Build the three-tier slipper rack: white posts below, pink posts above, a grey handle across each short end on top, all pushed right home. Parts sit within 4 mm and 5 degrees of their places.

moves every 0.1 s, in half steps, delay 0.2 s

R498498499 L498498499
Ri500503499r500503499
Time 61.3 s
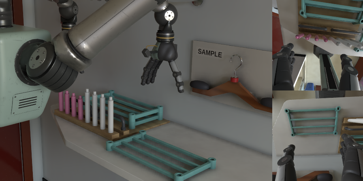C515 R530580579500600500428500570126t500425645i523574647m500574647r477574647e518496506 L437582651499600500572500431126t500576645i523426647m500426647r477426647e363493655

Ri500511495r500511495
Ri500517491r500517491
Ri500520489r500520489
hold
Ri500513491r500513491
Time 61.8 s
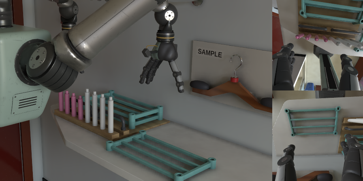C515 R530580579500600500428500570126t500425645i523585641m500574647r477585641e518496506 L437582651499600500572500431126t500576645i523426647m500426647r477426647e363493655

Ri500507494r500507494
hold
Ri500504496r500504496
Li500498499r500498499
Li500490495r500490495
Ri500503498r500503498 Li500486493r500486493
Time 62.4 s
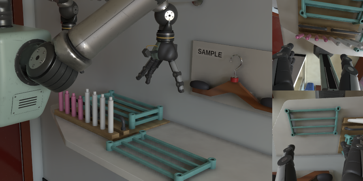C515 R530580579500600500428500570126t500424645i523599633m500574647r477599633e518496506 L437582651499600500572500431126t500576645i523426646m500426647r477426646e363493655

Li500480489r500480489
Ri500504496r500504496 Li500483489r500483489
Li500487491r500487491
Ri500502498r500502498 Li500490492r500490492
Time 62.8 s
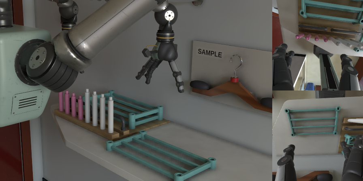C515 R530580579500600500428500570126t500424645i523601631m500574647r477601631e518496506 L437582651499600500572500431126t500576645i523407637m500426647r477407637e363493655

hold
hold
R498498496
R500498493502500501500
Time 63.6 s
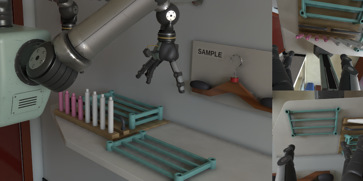C515 R531579576497600501429497571126t500424645i523603629m500574647r477603629e518496502 L437582652499600500572500431126t500576645i523398629m500426647r477398629e363493655

R508496448507506519500e499510447
R507496442510506521500e496514440
R502498439512506525500e494522432
R493500438516504527500e495528427
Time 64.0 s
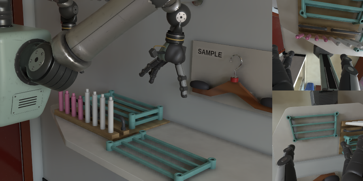C515 R533579567486599506433486573126t500424645i523603629m500574647r477603629e518498494 L437582651499600500572500431126t500576645i523398629m500426647r477398629e363493655

R486502441520502532500e496538423
R477506447525500535500e496546423
R471508453531498537500e494558425
R470510461534496536500e496566430
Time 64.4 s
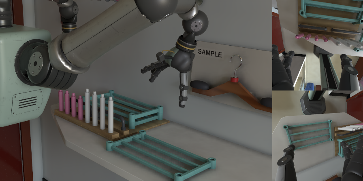C515 R530580554462590522442458570126t500424645i523603629m500574647r477603629e516507472 L437582651499600500572500431126t500576645i523398629m500426647r477398629e363493655

R475512472534498529500e496572440
R487514484530502520500e498574448
R495520497527504513500e500576460
R497524508525504509500e504580469
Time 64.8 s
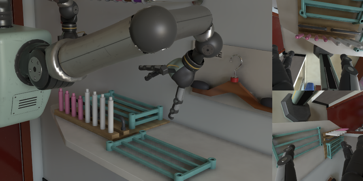C515 R525582548445573540452433556126t500424645i523603629m500574647r477603629e515519460 L437582651499600500572500431126t500576645i523398629m500426647r477398629e363493655

R495526518523504508500e506580480
R493526529524502506500e507578493
R491524539523500505500e512576503
R488524547518498502500e519580515
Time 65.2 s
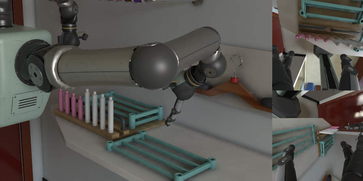C515 R525587551441559554459420543126t500424645i523603629m500574647r477603629e516537452 L437582651499600500572500431126t500576645i523398629m500426647r477398629e363493655

R485522555517498499500e522578524
R484518561516496498500e524568533
R481514566511494498500e526556544
R475508575512492496500e528556552
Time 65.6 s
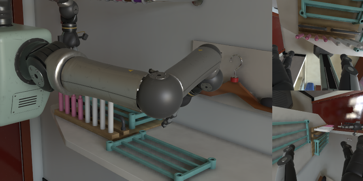C515 R523592563439550561460414531126t500424645i523603629m500574647r477603629e519554455 L437582651499600500572500431126t500576645i523398629m500426647r477398629e363492656

R473504573511492495500e529542555
R471504567509492494500e525532553
R470498564508490491500e526522555
R469496558505490492500e523518556
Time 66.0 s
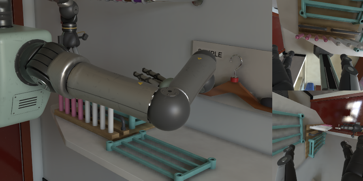C515 R518594578436547561456413521126t500424645i523603629m500574647r477603629e525564465 L437582651499600500572500431126t500576645i523398629m500426647r477398629e363493655

R469494554505492492500e523514553
R470494550505492492500e519508548
R471494543504492493500e519504548
R476494537503492492500e513500542
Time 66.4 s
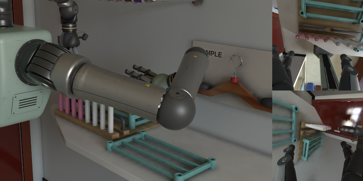C515 R512594591435548558449415514126t500424645i523603629m500574647r477603629e530568476 L437582651499600500572500431126t500576645i523398629m500426647r477398629e363493655

R479494529502494494500e510498533
R484494521502496494500
R488496514
R492496509501498498500
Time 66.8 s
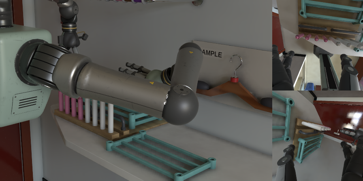C515 R507593599434551555444418509126t500424645i523603629m500574647r477603629e533568486 L437582651499600500572500431126t500576645i523398629m500426647r477398629e363493655

hold
hold
hold
hold
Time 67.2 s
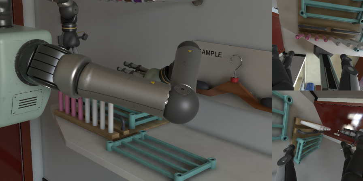C515 R506593600434551555443418508126t500424645i523603629m500574647r477603629e534569488 L437582651499600500572500431126t500576645i523398629m500426647r477398629e363493655

R497498498
R495498497
hold
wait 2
B498497499
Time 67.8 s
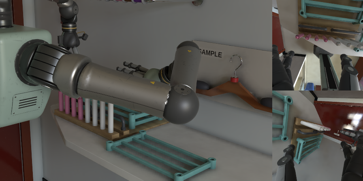C515 R506592600434551555443418508126t500424645i523603629m500574647r477603629e534569487 L437582651499600500572500431126t500576645i523398629m500426647r477398629e363493655

B492487496
R498496496 B485473492
B479462488
B477460487
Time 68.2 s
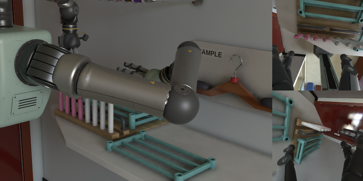C515 R507593594435552555443418509126t500424645i523603629m500574647r477603629e535569479 L439583647500600499571499430126t500576645i523398629m500426647r477398629e366493650

B481466489
B488479494
hold
hold
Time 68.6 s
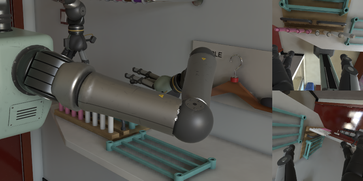C515 R515592570436550558444418510126t500424645i523603629m500574647r477603629e537569459 L449581625499600501569501428126t500576645i523398629m500426647r477398629e375493635

hold
hold
hold
hold
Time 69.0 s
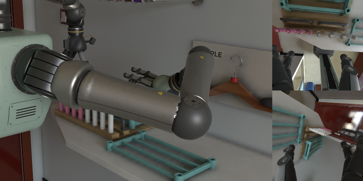C515 R513592575436551557443418511126t500424645i523603629m500574647r477603629e537569460 L447583630500600499569500428126t500576645i523398629m500426647r477398629e374493635

hold
hold
hold
hold
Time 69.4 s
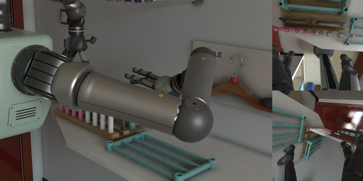C515 R514592573436551558444418510126t500424645i523603629m500574647r477603629e537569460 L448582628499600500569500428126t500576645i523398629m500426647r477398629e374493635

R497494498 L497494498
R498484496e501488503 L498484496e504488501
R498470499e501472503 L498470499e504472501
R497458501e502460504 L497458501e504460501
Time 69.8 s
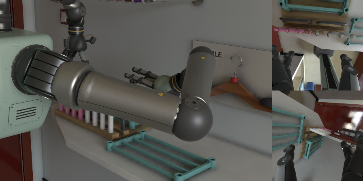C515 R514592574436551558444418510126t500424645i523603629m500574647r477603629e537568460 L447581628499600500569500428126t500576645i523398629m500426647r477398629e374493635

R497448501e501456506 L497448501e502454497
R497448498e501456506 L498448499e502454497
R497454498e502460504 L497456498e504458501
R498458499e502460504 L497458498e504460501
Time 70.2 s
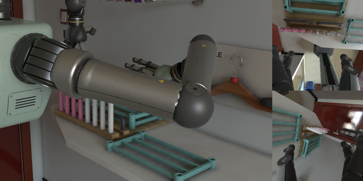C515 R514582574436551558444418510126t500424645i523603629m500574647r477603629e537561460 L448572628499600500569500428126t500576645i523398629m500426647r477398629e374485634

R497460501e501460506 L497460501e504462501
R497460501e501462503 L497462501e506462502
R496458499e501460503 L497460501e506460502
R497460498e501460503 L498460499e506460502
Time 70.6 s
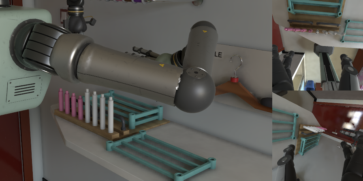C515 R514572574436551558444418510126t500424645i523603629m500574647r477603629e537550460 L447562628499600500569500428126t500576645i523398629m500426647r477398629e374474634

R498468499e501462503 L498468499e507464504
R498484499 Le507480504
hold
L496500499
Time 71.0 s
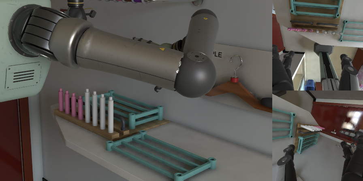C515 R514566573436551558444418510126t500424645i523603629m500574647r477603629e537542460 L448556628500600500569500428126t500576645i523398629m500426647r477398629e374467635

hold
L497496498
R496498499t500501500m500499500 L497498498t500499500m500501500
R487506506503494492500t500504500m500496500 L497508498496488499500t500496500m500505500
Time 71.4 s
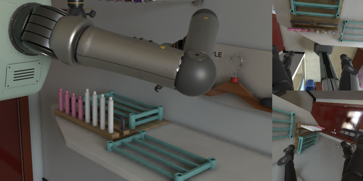C515 R514566574436551558444418510126t500424645i523603629m500574647r477603629e537542460 L448556628499600500569500428126t500576645i523398629m500426647r477398629e374467635

R474516514505486484500t500508500m500492500 L495522497491474499500t500492500m500508500
R468520520506480480500t500510500m500490500 L493530496488468500500t500490500m500510500
R465520520505480477500t500511500m500489500 L493532496487466501500t500489500m500510500
R466520519505480477500t500509500m500489500 L493530496488464500500t500491500m500511500
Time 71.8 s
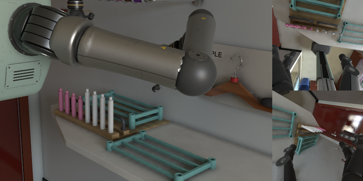C515 R510569576436555554436423502117t500431645i523603629m500566647r477603629e538543464 L447560627500600494579497439117t500569645i523398629m500434647r477398629e373470638

R467518517507480478500t500508499m500489499 L494528494490466501500t500492500m500511500
R467520514507480478500t500506499m500489499 L494530491488466500500t500494500m500511500
R468520515505482477500t500506500m500489500 L494530491488464500500t500494500m500511500
R469520518505482477500t500507500m500489500 L494530494488466500500t500494499m500511500e489526517
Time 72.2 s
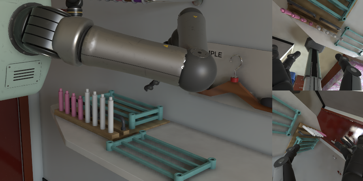C515 R503574580438563547425435488094t500441645i523603629m500553646r477603629e540543472 L446567626502599486593493463095t500559646i523398629m500447647r477398629e371477643

R466522519507480478500t500508500m500489500e505492539 L496530495488466500500t500493499m500511500
R467520517507480478500t500509500m500488500e506484535 L494530494488466500500t500492499m500512500
R468520515507482478500t500509500m500488500e505484537 L494530494488466500500t500491500m500512500e482542520
R467520517506482480500t500509500m500488500 L496528495488466500500t500491500m500512500e483550522
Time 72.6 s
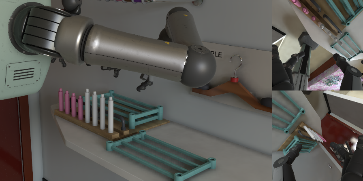C515 R498579583442570542418448475077t500447645i523603629m500542646r477603629e541542478 L446573625506598479599491486078t500553645i523398629m500458647r477398629e369482646

R469520518506480480500t500509500m500488500 L498526496488466500500t500491500m500512500e484550521
R472520520505480477500t500509500m500490500 L500526500488466500500t500491500m500511500e486540515
R476520522505480477500t500509500m500495500e500486548 L502526501488466500500t500491500m500506500e487530508
R479520525507482478500t500510500m500496500e501474546 L507530504488466500500t500490500m500504500
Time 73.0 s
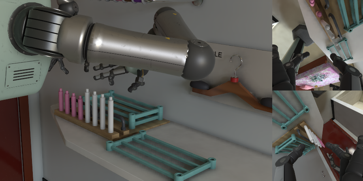C515 R491584588449578537416464459052t500457645i523603629m500527647r477603629e541540489 L446580624513595472598491515052t500543645i523398629m500473647r477398629e363493651

R483520530507482478500t500511500 L512532508488466500500t500489500
R485522533507480478500t500512499 L517532514490466501500t500488500
R488522537507480478500t500503499i500499501m500495499r500499501 L525534521490466501500t500498500m500504499
R494522539507482478500t500511497i500496504m500482494r500496504 L531532525488466500500t500490497i500503503m500517494r500503503
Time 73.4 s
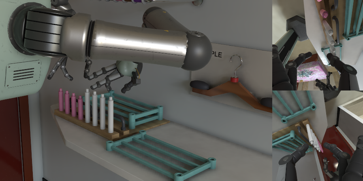C515 R487589594457584534419481445037t500468645i523603629m500523646r477603629e541536500 L449587626520593469591494541038t500532645i523398629m500476647r477398629e361500653

R495522540507482478500t500502500i500500501m500501500r500500501 L533530526488466500500t500498500i500499500m500500499r500499500
R496518536506484480500t500504500m500504501 L530526524489468498500t500495500m500497501
R497516529504486483500 L527524520491472499500i500499499m500491503r500499499
R498508518502490489500i500501499r500501499 L517516514496480499500
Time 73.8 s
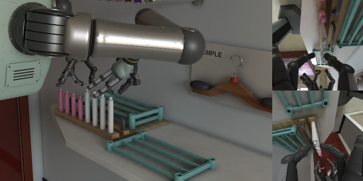C515 R486594603466588533425496434027t500474644i523602630m500518645r477602630e538535511 L456594632528590467578499562028t500527645i523398630m500482645r477398630e363505654

R499502504
hold
Ri500502498r500502498
L501498496500500500500
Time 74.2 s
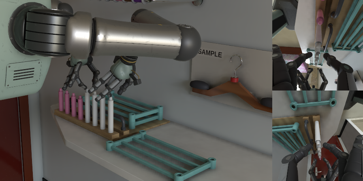C515 R486596606468589532428500431030t500475644i523601631m500522646r477601631e537534515 L458596634531589467572500569030t500525645i523399630m500477647r477399630e363507655

hold
hold
R501498496
R501498496
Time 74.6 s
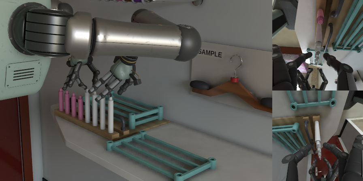C515 R486596606468589532428500431030t500475644i523601631m500522646r477601631e537534514 L458596634531589467572500569030t500525645i523399631m500477647r477399630e364507655

hold
hold
R494520501503500499500 L508518488
R489542505 L514538478
R487550508 L518546476
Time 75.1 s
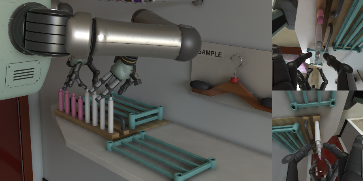C515 R486596606468589532428500431030t500475644i523601631m500522646r477601631e537534514 L458596634531589467572500569030t500525645i523399631m500477647r477399630e364507655

R488544511i500502498m500499500r500502498 L519540479t500498500m500502500e533512505
R488538511t500504500m500496500 L512536482t500495500m500505500e532510502
R487530508t500508500m500492500 L510528485t500491500m500509500
R491516503t500511500m500490500 L505516489t500489500m500505500
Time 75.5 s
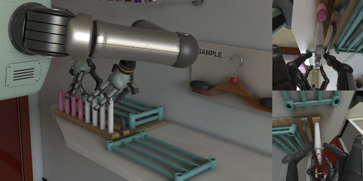C515 R484607609468589533428500431029t500475644i523601631m500522646r477601631e535541517 L462606630531589467572500569029t500524645i523399631m500478647r477399631e371511656

Rt500502500i500502498m500496499r500502498 Lt500495500m500505500
R499498497t500511496i500500499m500482492r500500499 Lt500496498i500499499m500508497r500499499
Rt500521490i500497502m500466481r500497502 Lt500486493i500501501m500527487r500501501
Rt500528484i500495504m500459473r500495504 Lt500475487i500504504m500540475r500504504
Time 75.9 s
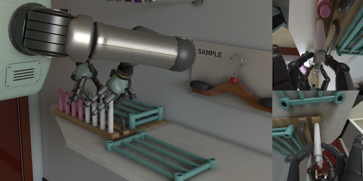C515 R482610610469589533428500431017t500481645i523600631m500516647r477600631e534542518 L463610628531589467572500569018t500517645i523399631m500482647r477399631e372512656

Rt500528485i500495504m500461475r500495504 Lt500471484i500507506m500543472r500507506
Rt500529485i500496503m500461475r500496503 Li500508506r500508506
Ri500497502m500460474r500497502 L501496496
Li500506504r500506504
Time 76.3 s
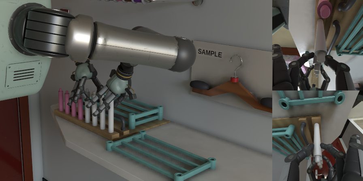C515 R482610610469589533428500431013t500483644i523592638m500514645r477592638e534542518 L463610628531589467572500569014t500517644i523404635m500485646r477404635e372512656

Ri500499501r500499501 Li500506504r500506504
Li500507504r500507504
hold
R499486497 L499488497i500504502r500504502
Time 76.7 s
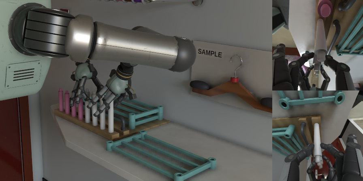C515 R482610610468589533428500431013t500483644i523588641m500514645r477588641e534542518 L463610628531589467572500569014t500516644i523410639m500485646r477410639e372512656

R499468497 L499470497i500505502r500505502
R517458485500506500500 L501448496500496500500
R546466463500518500500 L504432493500488500500i500505502r500505502
R569474445500526500500e527482427 L509418489500482500500i500504502r500504502
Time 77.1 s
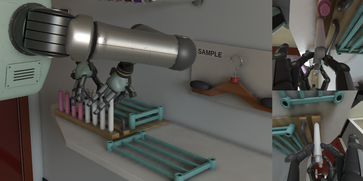C515 R482607610468589533428500431013t500483644i523589640m500514645r477589640e535541518 L463607628531589467572500569014t500516644i523416642m500485646r477416642e372511656

R582482437500528500500 L515406488500478500500
R586488434500530500500 L515400488500474500500
R586494434500530500500 L514400490500474500500e494456487
R588494436500530500500 L519404489500474500500
